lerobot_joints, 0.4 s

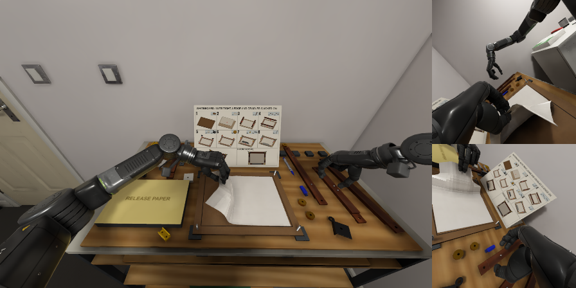R joints 62 82 -45 103 98 -65 -17, 462 -398 145, 0 0 -100, 82 57 0, 40, tips 15 19 125, 24 74 126, 7 75 125, -10 40 66, -22 39 60. L joints 72 29 -65 85 124 -59 -62, 478 -31 123, -8 -50 -86, 15 85 -50, 0, tips 15 -34 123, 22 -45 123, 6 -44 123, -10 -43 56, -22 -41 51. Torso joints 228. Base. Head 0 30. Camera 135 -2 531, 81 0 -59, 0 -100 0
{"right_j1.pos": 61.6, "right_j2.pos": 82.3, "right_j3.pos": -45.5, "right_j4.pos": 103.0, "right_j5.pos": 98.5, "right_j6.pos": -65.4, "right_j7.pos": -16.9, "right_grip.pos": 42, "right_thumb_x.pos": 14.8, "right_thumb_y.pos": 19.5, "right_thumb_z.pos": 124.5, "right_index_x.pos": 23.7, "right_index_y.pos": 74.2, "right_index_z.pos": 125.6, "right_middle_x.pos": 6.5, "right_middle_y.pos": 74.6, "right_middle_z.pos": 125.5, "right_ring_x.pos": -9.9, "right_ring_y.pos": 40.1, "right_ring_z.pos": 65.9, "right_little_x.pos": -21.6, "right_little_y.pos": 39.5, "right_little_z.pos": 59.5, "left_j1.pos": 72.4, "left_j2.pos": 29.3, "left_j3.pos": -65.2, "left_j4.pos": 84.7, "left_j5.pos": 124.2, "left_j6.pos": -59.4, "left_j7.pos": -62.5, "left_grip.pos": 0, "left_thumb_x.pos": 15.1, "left_thumb_y.pos": -34.3, "left_thumb_z.pos": 123.1, "left_index_x.pos": 22.4, "left_index_y.pos": -45.4, "left_index_z.pos": 122.7, "left_middle_x.pos": 5.8, "left_middle_y.pos": -44.4, "left_middle_z.pos": 122.9, "left_ring_x.pos": -10.3, "left_ring_y.pos": -42.8, "left_ring_z.pos": 56.2, "left_little_x.pos": -21.8, "left_little_y.pos": -41.4, "left_little_z.pos": 50.7, "t1.pos": 228.0, "forward.pos": 0.0, "left.pos": 0.0, "turn_left.pos": 0.0, "pan.pos": -0.1, "tilt.pos": 30.0}

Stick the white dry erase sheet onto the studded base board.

{"right_j1.pos": 61.7, "right_j2.pos": 82.3, "right_j3.pos": -45.4, "right_j4.pos": 103.1, "right_j5.pos": 98.4, "right_j6.pos": -65.4, "right_j7.pos": -16.8, "right_grip.pos": 42, "right_thumb_x.pos": 15.0, "right_thumb_y.pos": 19.2, "right_thumb_z.pos": 124.6, "right_index_x.pos": 23.7, "right_index_y.pos": 74.3, "right_index_z.pos": 125.6, "right_middle_x.pos": 6.6, "right_middle_y.pos": 74.6, "right_middle_z.pos": 125.1, "right_ring_x.pos": -9.7, "right_ring_y.pos": 40.1, "right_ring_z.pos": 66.2, "right_little_x.pos": -21.1, "right_little_y.pos": 39.7, "right_little_z.pos": 59.7, "left_j1.pos": 72.2, "left_j2.pos": 29.8, "left_j3.pos": -65.3, "left_j4.pos": 84.9, "left_j5.pos": 123.9, "left_j6.pos": -59.6, "left_j7.pos": -62.4, "left_grip.pos": 0, "left_thumb_x.pos": 15.3, "left_thumb_y.pos": -67.0, "left_thumb_z.pos": 106.8, "left_index_x.pos": 18.7, "left_index_y.pos": -33.2, "left_index_z.pos": 116.0, "left_middle_x.pos": 2.9, "left_middle_y.pos": -25.9, "left_middle_z.pos": 109.0, "left_ring_x.pos": -10.4, "left_ring_y.pos": -43.0, "left_ring_z.pos": 56.1, "left_little_x.pos": -21.4, "left_little_y.pos": -41.3, "left_little_z.pos": 50.7, "t1.pos": 227.8, "forward.pos": 0.0, "left.pos": 0.0, "turn_left.pos": 0.0, "pan.pos": -0.2, "tilt.pos": 29.9}
